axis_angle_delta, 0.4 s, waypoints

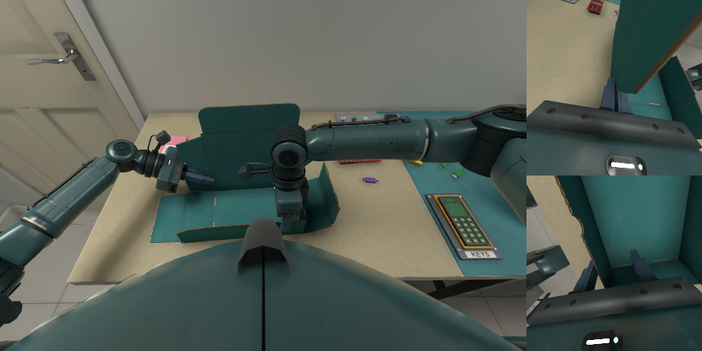R 357 -49 56, -12 -1 -99, 99 6 -12, 57. L 463 145 60, 2 -89 -45, -100 -2 1, 2. Base. Head 0 52. Camera 103 0 535, 62 0 -79, 0 -100 0

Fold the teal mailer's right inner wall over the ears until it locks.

right position: -2.2 -1.7 -1.6; rotation: -0.20 0.98 -0.06 15.6; gripper: 2.9
left position: -0.4 -0.1 -0.9; rotation: 0.68 0.66 -0.31 2.5; gripper: 0.1
base: 0.0 0.0 0.0
head: 0.1 0.0
